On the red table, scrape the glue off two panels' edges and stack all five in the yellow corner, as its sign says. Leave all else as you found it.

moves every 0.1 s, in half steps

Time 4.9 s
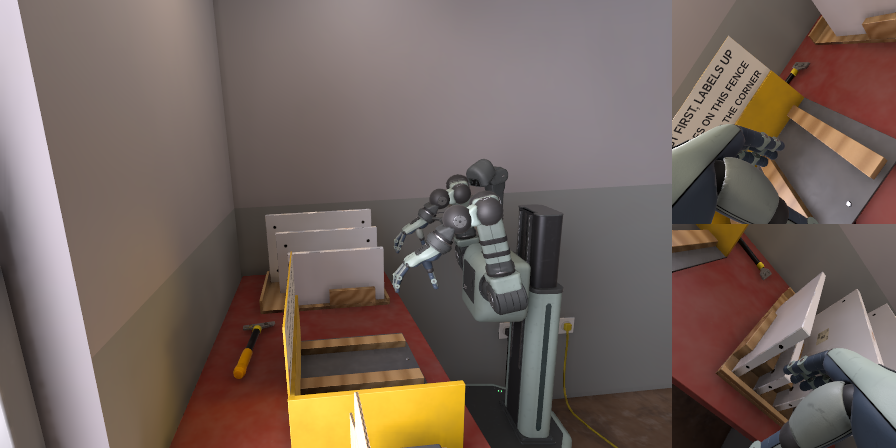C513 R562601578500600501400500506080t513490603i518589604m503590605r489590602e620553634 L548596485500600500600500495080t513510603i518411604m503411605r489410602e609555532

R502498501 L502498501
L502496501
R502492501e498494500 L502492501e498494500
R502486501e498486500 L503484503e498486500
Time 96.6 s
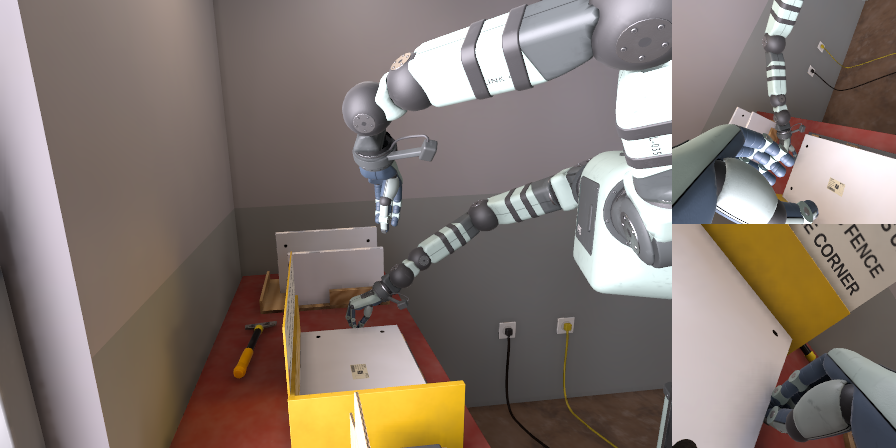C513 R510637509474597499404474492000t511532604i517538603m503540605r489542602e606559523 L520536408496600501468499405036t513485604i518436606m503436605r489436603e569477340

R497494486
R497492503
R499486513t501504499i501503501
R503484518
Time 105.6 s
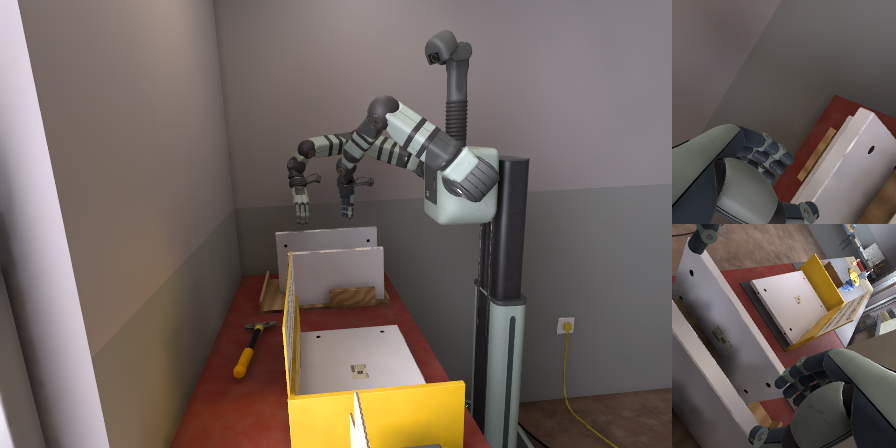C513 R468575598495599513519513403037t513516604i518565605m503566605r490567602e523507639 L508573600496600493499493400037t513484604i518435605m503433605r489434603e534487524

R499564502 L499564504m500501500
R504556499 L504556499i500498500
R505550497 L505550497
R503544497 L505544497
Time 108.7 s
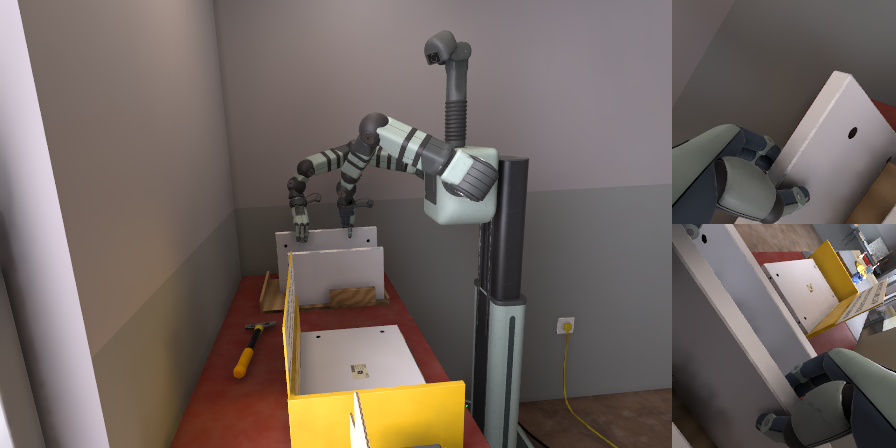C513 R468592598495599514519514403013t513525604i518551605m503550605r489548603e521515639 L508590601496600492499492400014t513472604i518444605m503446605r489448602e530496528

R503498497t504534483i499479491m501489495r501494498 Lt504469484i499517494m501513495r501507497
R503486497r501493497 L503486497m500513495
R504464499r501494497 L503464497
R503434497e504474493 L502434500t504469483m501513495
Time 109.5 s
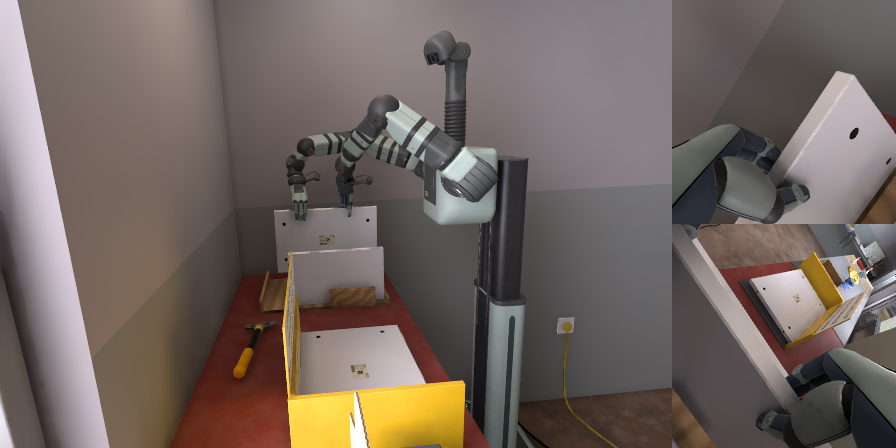C513 R468569598495599513519514403012t514525604i516550605m504550605r490548602e525503637 L508567601496600493499493400012t514471604i517446604m504447606r490449602e537484523

R503398497 L502398500
R503396497 L500396498
R505394497 L501396498
R509406494t502534483r500495498e509464446 L505406495
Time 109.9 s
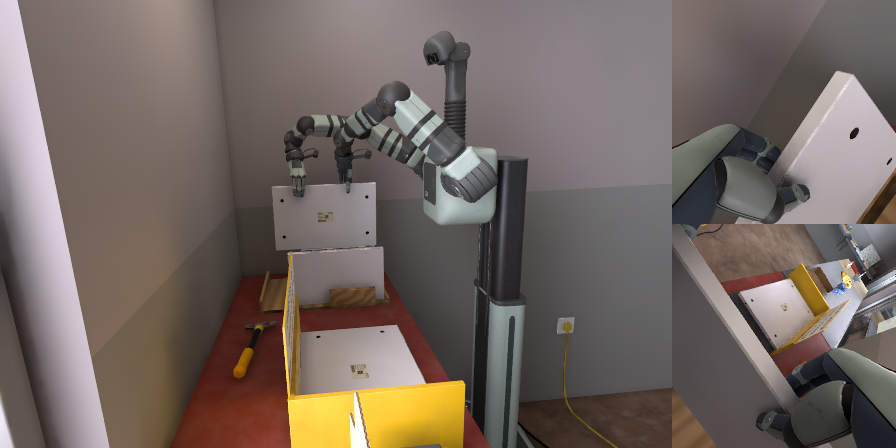C513 R467547598495599513519514403012t514525604i516550605m504550605r490548602e528491629 L507545601496600493498493400012t514471604i517446604m504447606r490449602e543476520

R512424489e506476451 L507424488499500502500
R509452487 L505450486
R506478492 L502478491500500500500t502469483m500513494r500505498
hold
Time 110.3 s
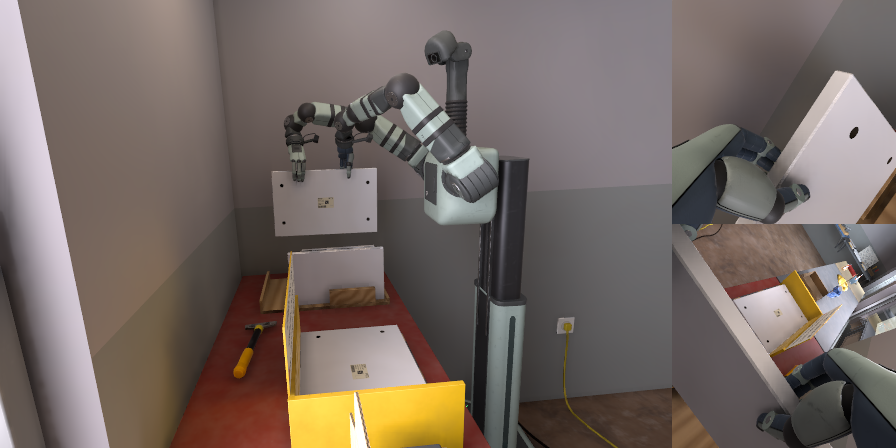C513 R468536596495599514519514403012t513525604i516550605m504550605r489548602e530487623 L508534599496600493498493400012t514471604i517446604m504447606r490449602e547473518

R504498501500502500500
hold
R508496498
B499502499
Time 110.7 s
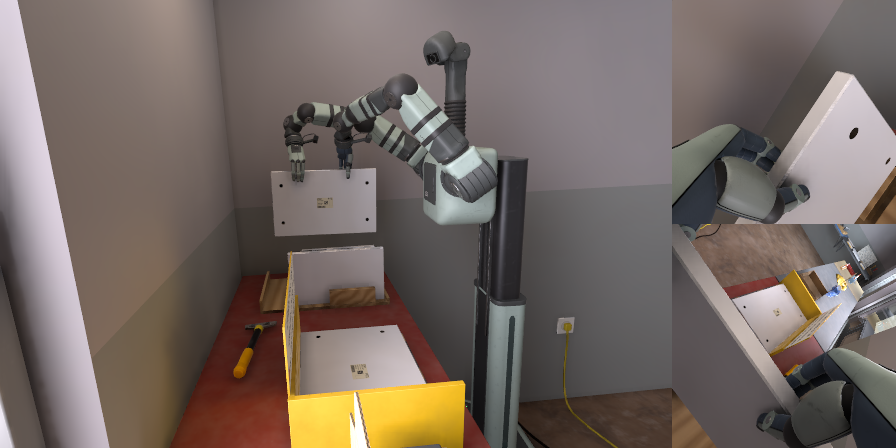C513 R467536597495599513518514403012t513525604i516550605m504550605r489548602e530487623 L508534600496600493497493400012t514471604i517446604m503447606r489449602e547473518

B497506497
B495512494
B492520492
Lt501470484 B488527489
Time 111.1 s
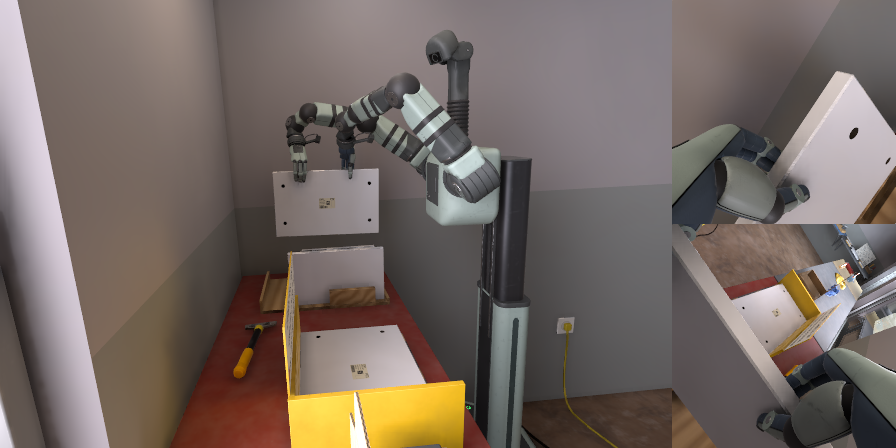C513 R470537595495599513516514402012t513525604i516550605m504550605r489548602e533487619 L510535597496600493496493400012t514471604i517446604m503447606r489449602e548473513

Rm500490496 B485533486
B483538483
B481544481
B479548478
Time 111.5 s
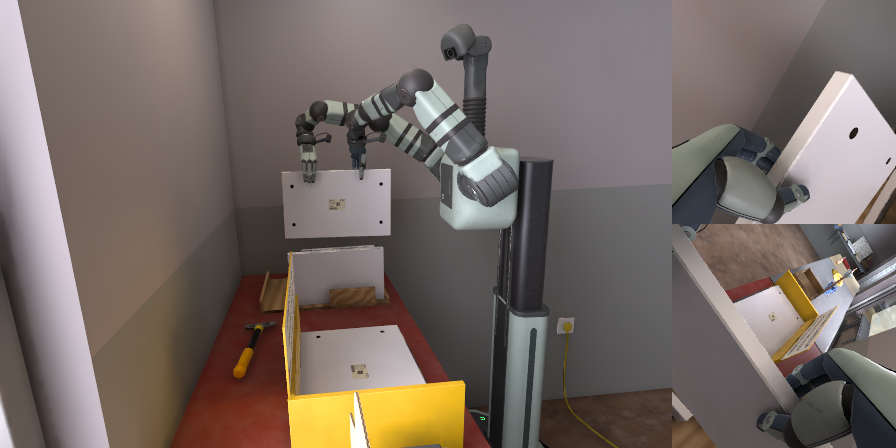C513 R480536585496599514512514402012t513525604i516550605m503550605r489548602e544487607 L520534584495600493491493401012t514471604i517446604m503447606r489449602e554473500

B478553476
B476557475
B475560474
B474562473
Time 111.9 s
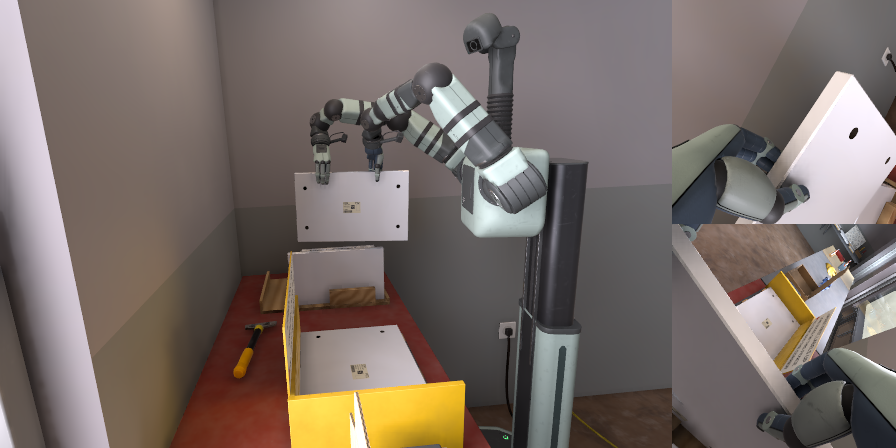C513 R492536570497599514504514401012t513525604i516550605m503550606r489548602e558487587 L533534567495600494484493402012t514471604i517446604m503447606r489449602e560473480

B473565472
B472565472
B472566471
Rt502534482i500479490 L501496498 B473565471
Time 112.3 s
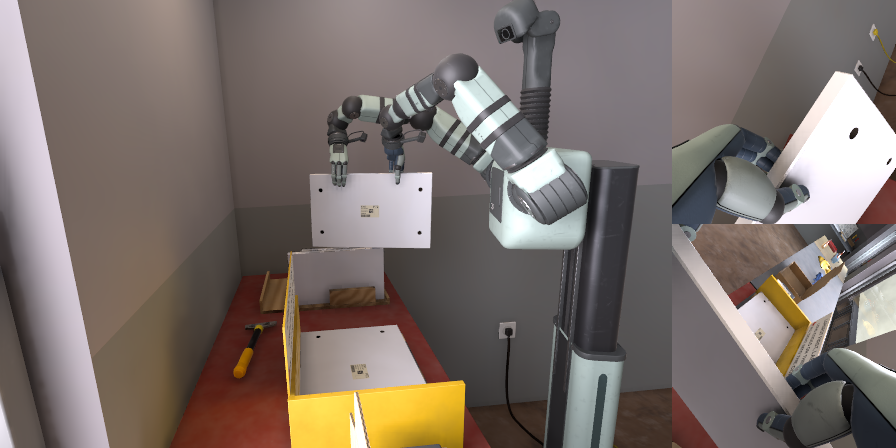C513 R506536551498599514495514401012t513525604i516550605m503550606r489548602e573487562 L546534544494600494475493403012t514471604i517446604m503447606r489449602e565473456

B473564472
B473563472
Ri498480491 Lt500470483m501514493 B474561473
B476557475
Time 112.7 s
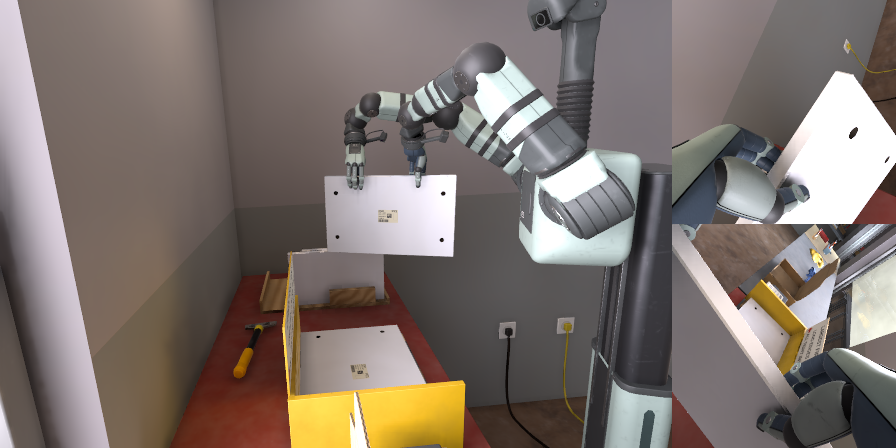C513 R518536532499599514487514402012t513525604i519550605m503549606r489548602e585487538 L557534522494600495467493406012t513471604i517446604m504447606r489449602e568473433

B478553477
B479549478
Ri500479490 B481544480
B483539483
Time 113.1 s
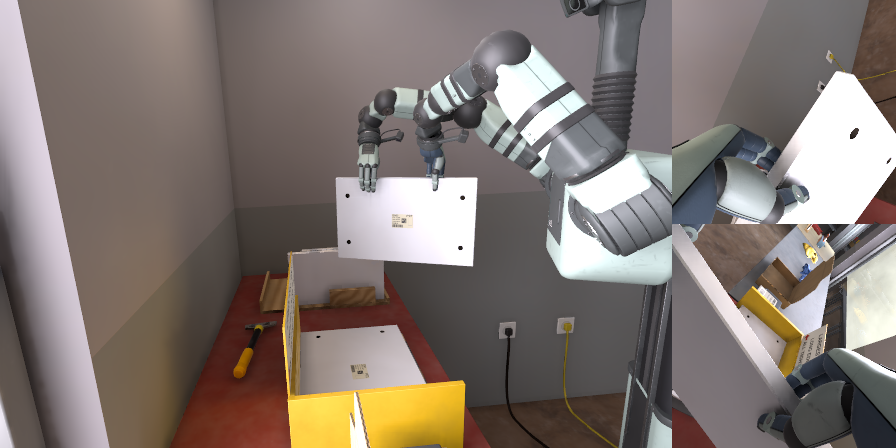C513 R525536516500599514480514403012t512525604i517551605m503550606r489548602e593487518 L564534503494600495461493408012t513472604i517446604m504448605r489449602e569473414

B486533486
B488527488
B491521490
B494514494
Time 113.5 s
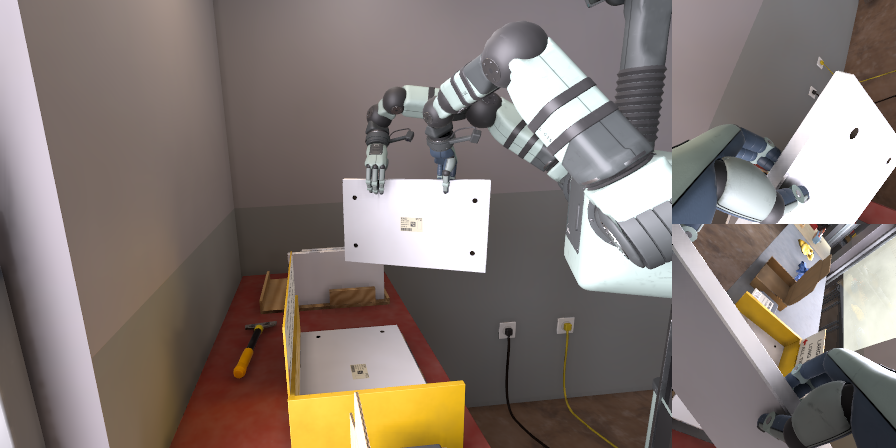C513 R529536507501599514477514404012t512525604i517550605m503550606r489548602e597487506 L567534493493600496457493410012t513472604i517446604m504448605r489449602e569473403

B497507497
hold
hold
hold
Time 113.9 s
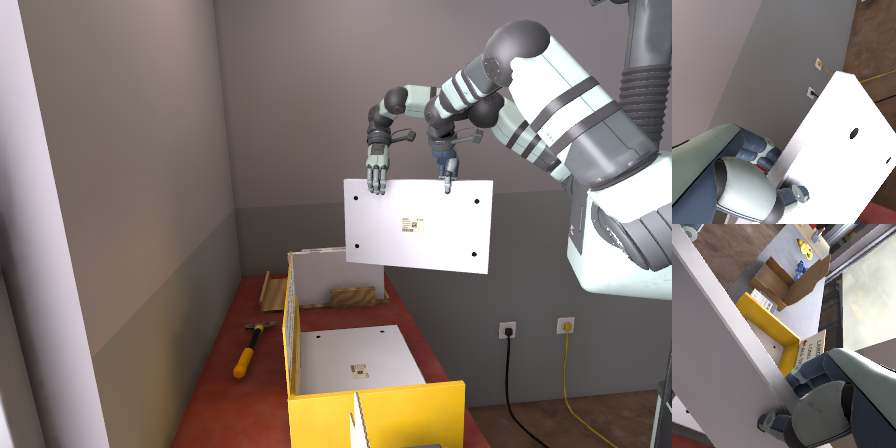C513 R530537506501599514476514404012t512525604i517550605m503550606r489548602e598487504 L567534492493600495457493410012t513472604i517446604m504448605r489449602e569473402

hold
hold
hold
hold
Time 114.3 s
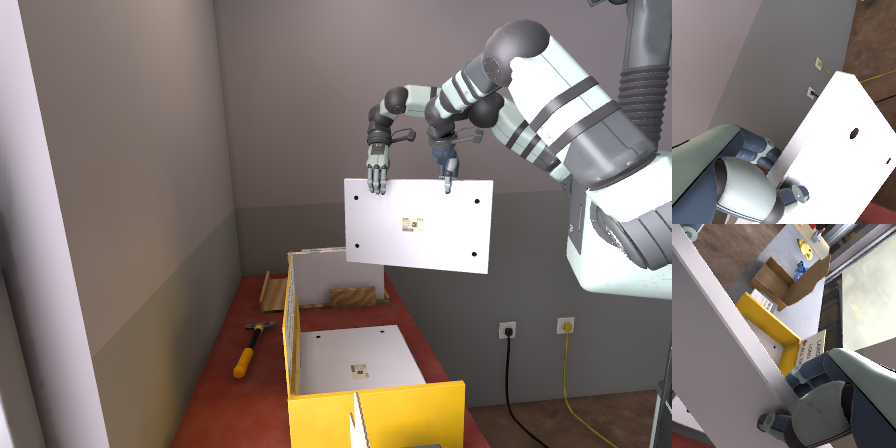C513 R530536506501599514476514404012t512525604i517550605m503550606r489548602e598487505 L568534492493600495457493410012t513472604i517446604m504448605r489449602e569473401

hold
hold
R490504486500512500500 L483502473500510500500
R475514475500522500500 L460512448500522500500
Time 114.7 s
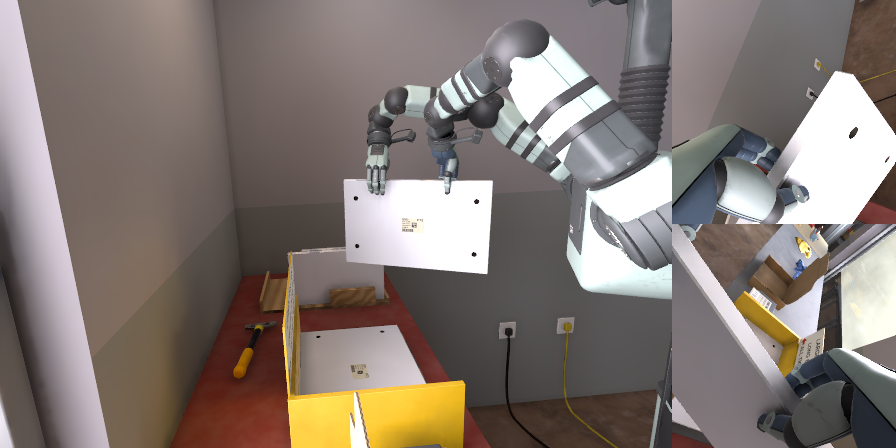C513 R529537506501599514473514405012t512525604i517550605m503550606r489548602e597488505 L566535491493600496454493411012t513472604i517446604m504448605r489449602e568473400

R462520466502530500500 L443520430500530500500
R457524461502534500500 L431522423500534498500
R459526461500536500500 L429524423500536498500
R464526464500536500500 L430524427500536500500t500469484i501515495r501504499
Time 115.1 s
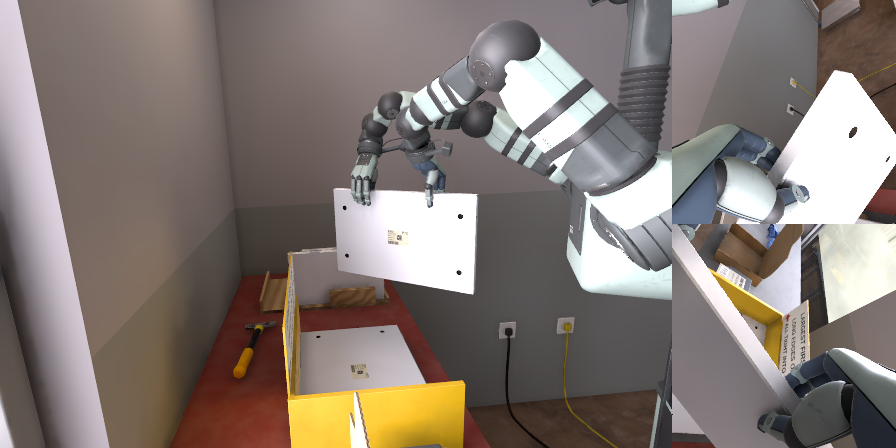C513 R519543499505599514451514414012t512525604i517550605m503550606r489548602e592494504 L552541475493600497434493425012t513471604i517446604m504448605r489450602e560476392

R468526465500536500500 L431522431500536500500
R469526460500536500500 L429522432500536500500
R471528458500534500500 L429524432500536500500
R470528454500534500500 L425526433502536500500
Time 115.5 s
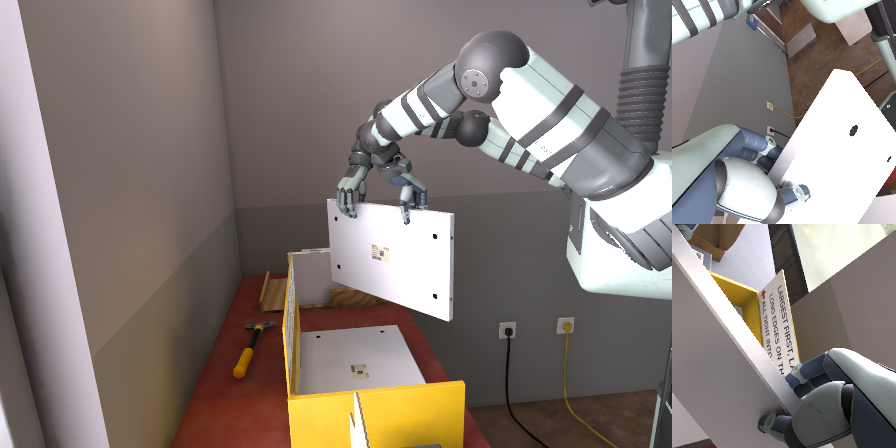C513 R511550493508599512430514430012t511525604i517550605m503550606r489548602e589499504 L536548460492600499417493445012t515471604i519446605m505448605r490450602e555480388

R469532452500534500500 L423530435502536500500
R471534452500534500500 L423532439500534500500
R475536453500534498500 L425532443500534502500
R477536452500532498500 L429534448500536502500
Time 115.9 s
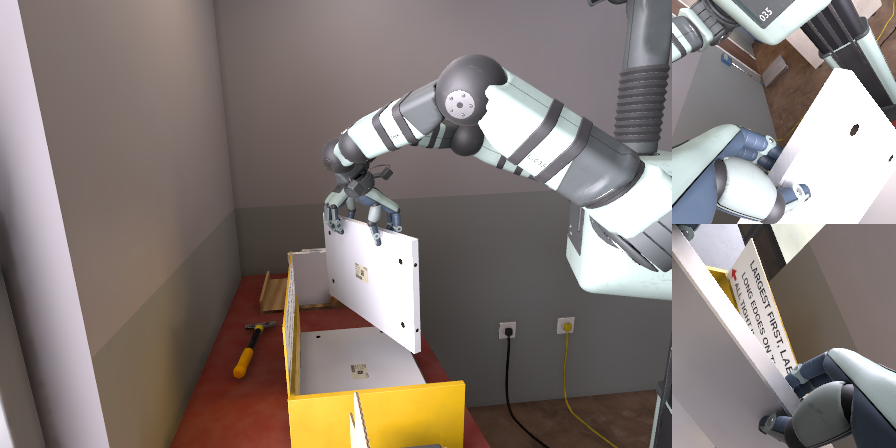C513 R503558485511599510414514451012t510525604i517550605m503550606r489548602e584505500 L519556446493600502406494468012t515471604i519446605m505448605r490450602e548487388

R478538448500532500500 L427536449500536502500
R477540444498532500500 L427538450500534502500
R477546444498530500500t507535482r501495498 L431542456502532501500t497469484i498514495
R483552449500526500500 L441550463502528501500
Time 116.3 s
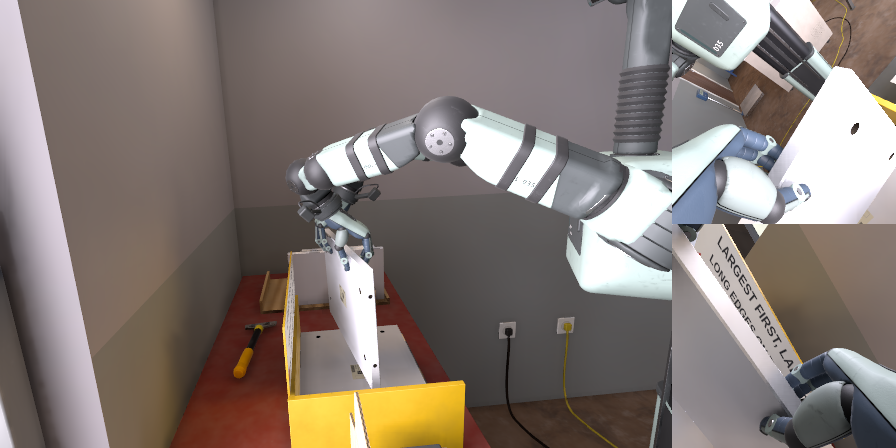C513 R497568476513599507405514474012t509525604i517550605m503550606r489548602e579510493 L503566434493600503401494492012t515471604i519446605m505448605r490449602e541501392

R493558463500514500500 L466558480500518502500
R502558477498504500500e486544487 L491558498500508502500
R509544487e490540492 L506544509
R512528491e494526491 L509528510e497524513
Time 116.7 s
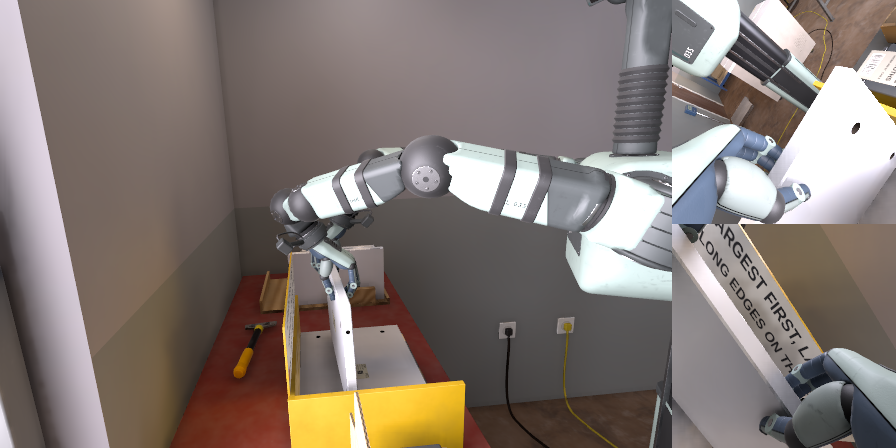C513 R494581472513599506403514481012t509525604i517550605m503550606r489548602e577518491 L498578430494600503400494500012t515471604i519446605m505448605r490449602e537512394

R512522489 L508520508
R509520485t509535482 L508522506t498477489i499511496m499511495r500504499
R507512486 L508514506t498492497i500504499m499504499r500501500
R507508488500498498500 Lt500501500i500499500m501500500r500499500
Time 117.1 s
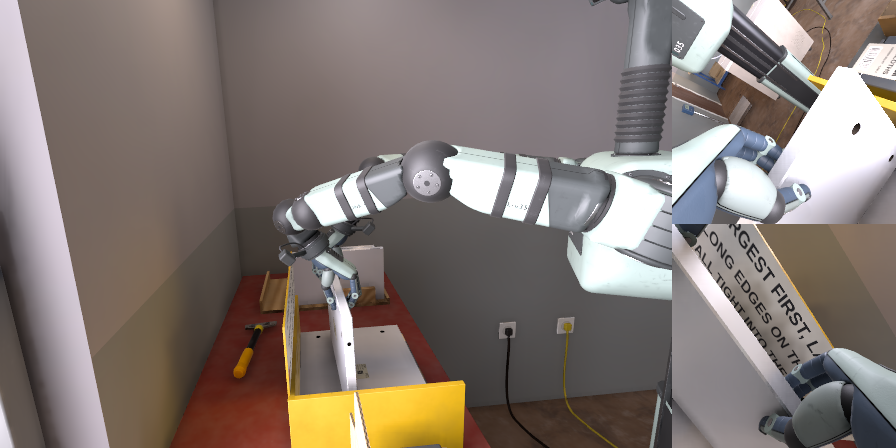C513 R495584472512599506403513481012t510525604i517550605m503549605r489548602e577521492 L498583430493600504400493500012t515472604i519445605m504448605r490449602e537513395

Ri499480491m501491496r500496499 Lm501499500
Li500499500m501499500r500499500
Lt500500499i500499500m500499500r500498500
Lt500502500i500497500m500497500r500497500
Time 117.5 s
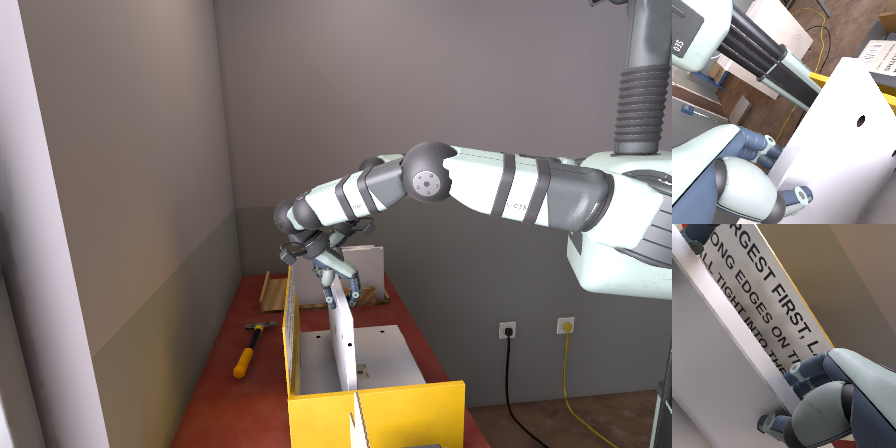C513 R495584472513599506403514481012t512525604i520550605m504549605r489548602e577521491 L498583432493600504400493500016t515474604i519444605m505446606r490448602e537514396

Lt499508500i500493500m500493500r500492500
Lt498513500i499490500m499491499r500491500
Lt498510500r500491500
Lt498505500i499497500
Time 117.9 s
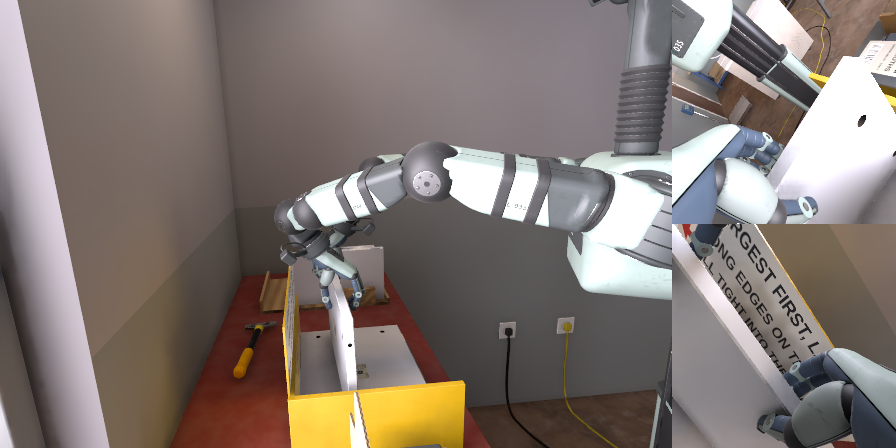C513 R495584472513599506403514481012t512525604i520550605m504549605r489548602e577521491 L498583431493600504400493500036t514485604i518435605m504437605r490438602e537514396

Lm499499500
Lt499499500i500502500
Li500502500
Rt508535482r501495498
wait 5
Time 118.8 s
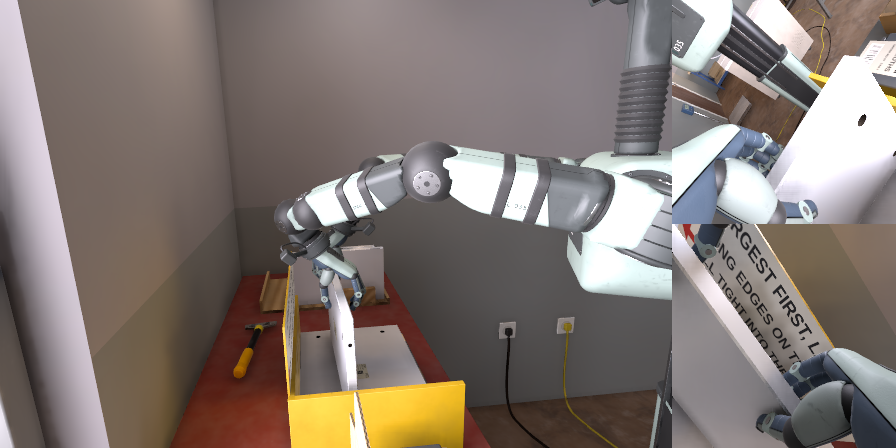C513 R495584472513599506403514481012t513524604i520549605m504549605r489548602e577521491 L498583431493600504400493500036t512485604i518436605m503436605r490436602e537514396

L506500499
hold
L503498497
hold
L503494497
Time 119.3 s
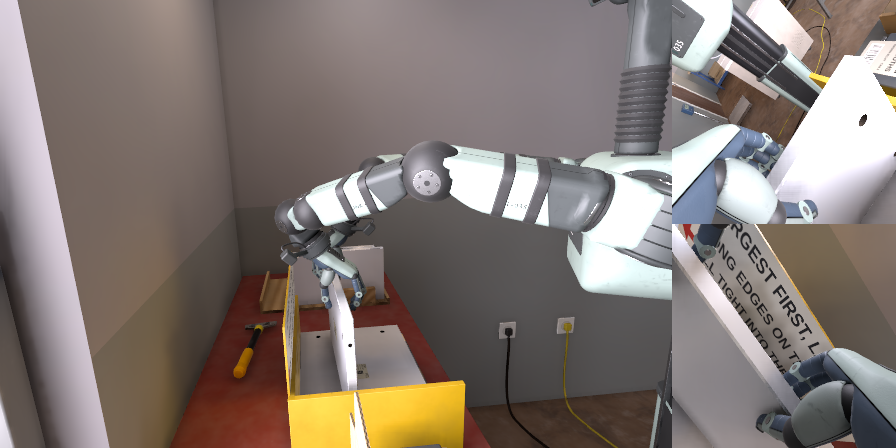C513 R495584472513599506403514481012t513524604i520549605m504549605r489548602e577521491 L499583432493600504400493500036t512485604i518436605m503436605r490436602e537514396

L503464495
R510508491 L504436493500498502500
R525508494498498507500 L506440492500496502500
R543508497496498516500 L509458494500494500500
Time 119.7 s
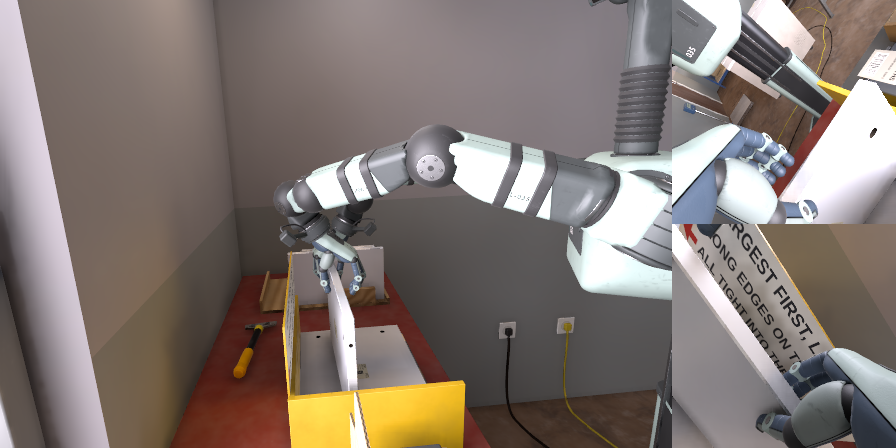C513 R496584472511599505403511480012t513524604i520549605m504549605r489547602e578521495 L498573431492600504400492499036t512485604i518436605m503436605r490436602e539507394

R552508503495500520500t507536481m500492496e540528599 L509468496500492498500
R563512504494500526500e553534602 L511476493500490500500
R571516504493498531500e568538602 L510484489500486500500
R580524504494498533500 L512486489500486500500
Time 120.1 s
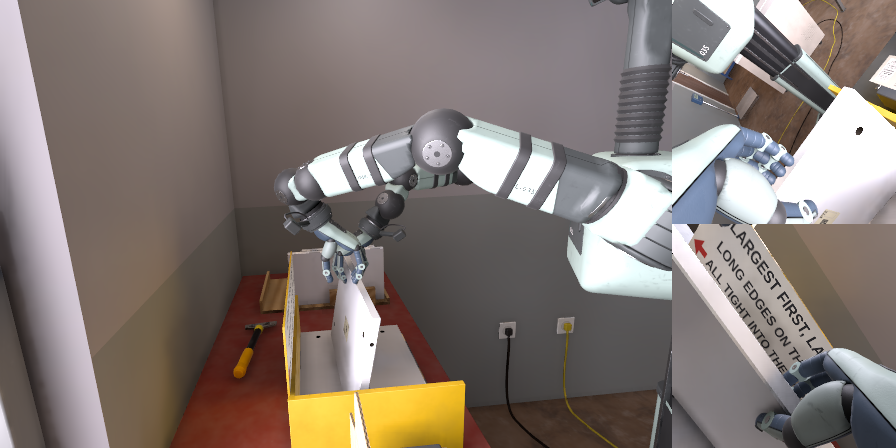C513 R508585473490599501403490480012t514525604i520550605m503549605r489547602e590526518 L500568429492600503401493491036t512485604i518436605m503436605r490436602e540502390

R582534506492498535500i496479490 L512484489500484500500
R584544505493496537500 L511484487500484498500
R583552503493496537500 L509484487501484498500
R575558502492498533500 L507486488502484500500
